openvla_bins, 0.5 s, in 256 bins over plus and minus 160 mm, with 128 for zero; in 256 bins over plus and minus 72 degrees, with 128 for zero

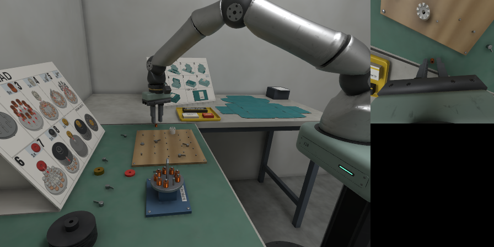R -121 -17 877, -4 94 35, -77 19 -60, 22. Base. Camera 1133, 4 -94 -35

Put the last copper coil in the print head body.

127 138 131 128 128 128 51 128 128 128
